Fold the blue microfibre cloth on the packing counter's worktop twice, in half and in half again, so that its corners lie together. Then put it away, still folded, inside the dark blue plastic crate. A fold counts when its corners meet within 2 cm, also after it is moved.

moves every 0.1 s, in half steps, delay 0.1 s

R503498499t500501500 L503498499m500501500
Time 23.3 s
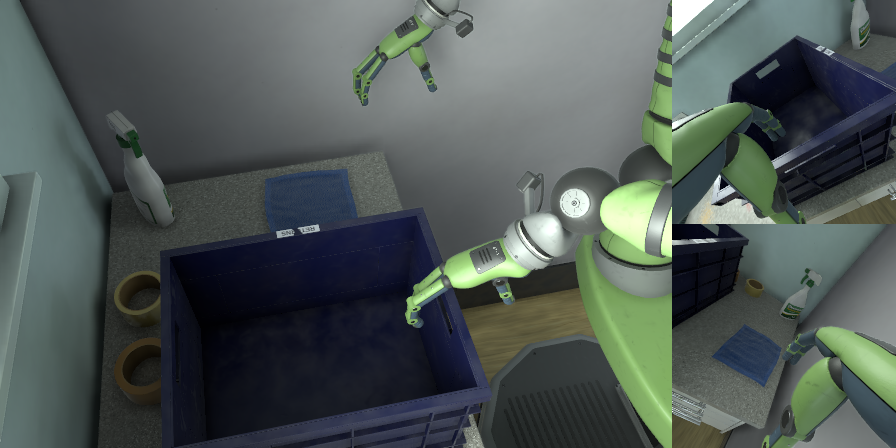C552 R521683480500600500402500480118t515472641i523610644m506610644e638609475 L537683360500600500598500519118t515527641i523390644m506390644e638607307

R501502498t500506502i500494500m500494500 L501496507500502500500t500495502i500506500m500506500
R496508498t500511502i500488500m500488500 L499494522500506500500t500489502i500512500m500512500
R491516496t500511504i500488500m500488500 L494490543500512500500t500489502i500512500m500512500
R485524495500502500500t500512501i500488500m500488500 L488486565500516500500t500491503i500512500m500512500
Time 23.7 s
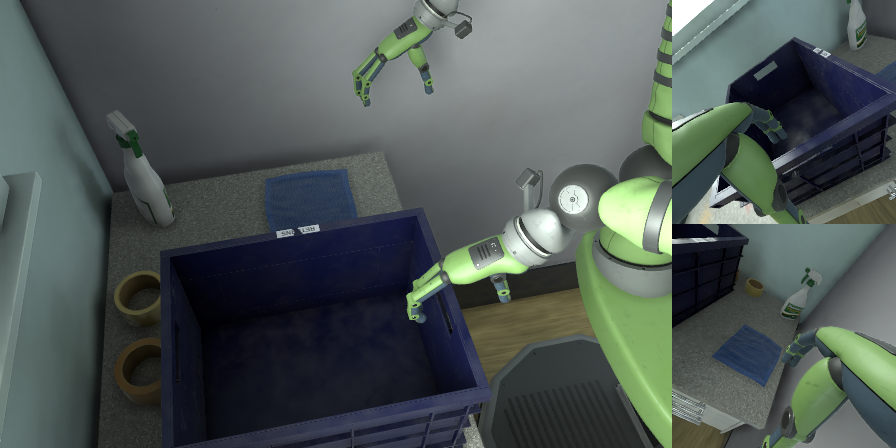C552 R520684480500600500402500480107t515480643i523602644m506602644e637609475 L537683362500600500598500517107t515520643i523398644m506398644e637607308

R478534495t500510500i500488500m500488500 L485484581500522500500t500491501i500512500m500512500
R475540493500504500500t500506498i500488500m500488500 L483482591502524501500t500491500i500512500m500512500
R473542492t500505499i500488500m500488500 L483480596502524501500t500495498i500512500m500512500
R473542492t500506501i500488500m500488500 L483480596501524503500t500498498i500512500m500512500
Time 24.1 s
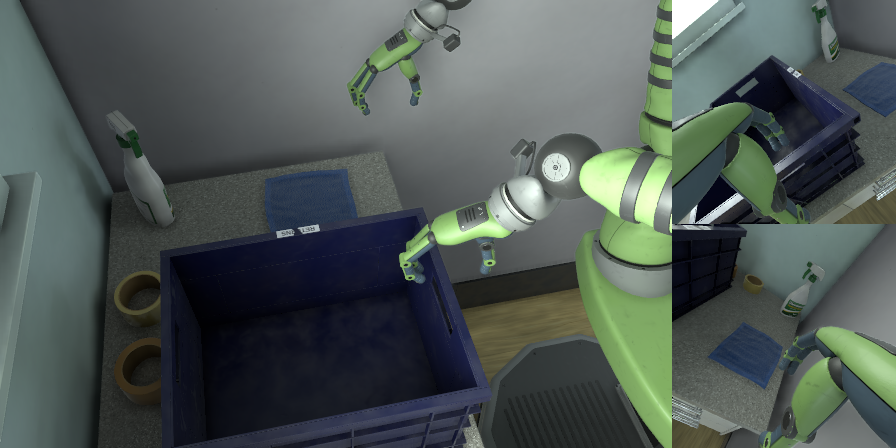C552 R516691480500600500402500482081t515491644i523587644m506587644e632609475 L534680377501600500600499505081t515509645i523413644m506413644e632608313

R472542494500502500500i500488500m500488500 L485480596499526502500i500512500m500512500
R472542494499504502500t500508499i500488500m500488500 L483480596500526500500t500492499i500512500m500512500
R473542492t500506500i500488500m500488500 L483480596500526500500t500490502i500512500m500512500
R473544492502504501500t500509501i500495500m500495500 L481480595502524501500t500488502i500505500m500505500
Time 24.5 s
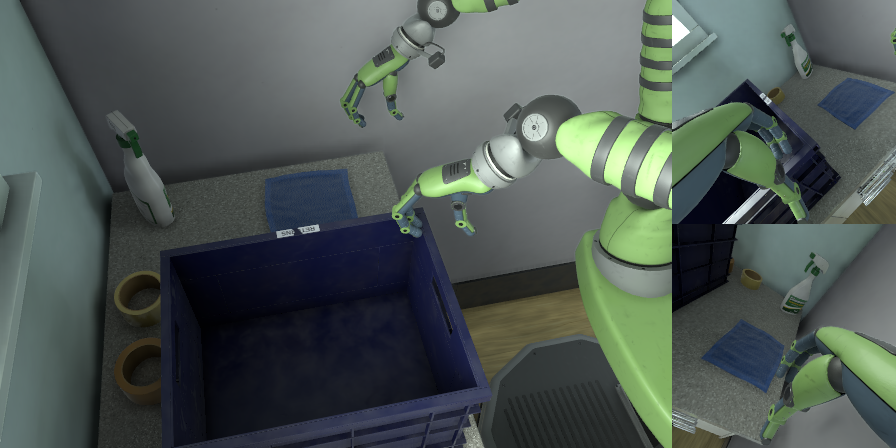C552 R511699479500600500401500484060t515497645i523572644m506573644e625610475 L530677394500600499599500489063t515506644i523428644m506428644e624610321

R473542492t500512502i500495500m500495500 L481484595502524501500t500488502i500505500m500505500
R471542491502502501500t500512501i500498500 L479490596502524501500t500488501i500502500
R471542491499502502500t500512501 L474506591502522501500t500488501
R471544491499504502500t500502500i500497499m500498499 L468522584502518501500t500498501i500502500
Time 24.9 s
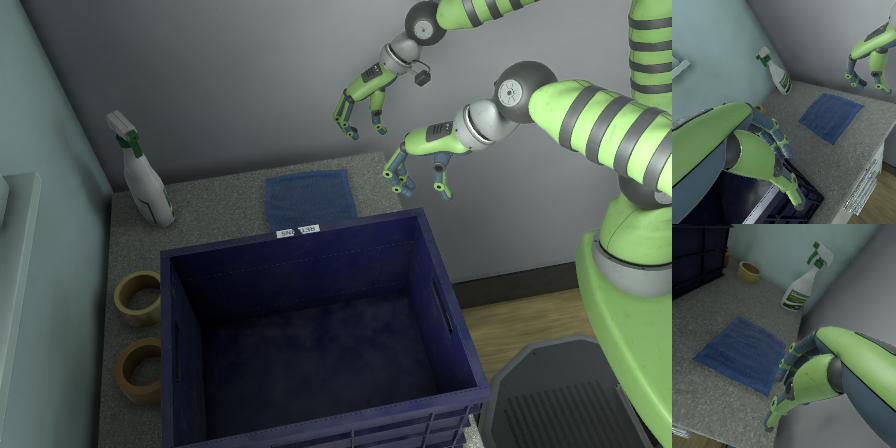C552 R505707478500600500401500485041t515510646i523566644m506566644e617611474 L527675411500600500597499474042t515491646i523434644m506434644e616614330

R473544492t500501500i500499500m500499500 L463542571502514501500t500496501i500504499m500502499
R473542492t500502500i500499500 L462560560t499496500i500500499m501500500
R473542492500502500500t500508501i500498500m500499500 L461572548499506502500t500494500i500502499m500501499
R473542492500504500500t500502500i500501500m500501500 L460580541499502502500t500492500i499503499m500502499
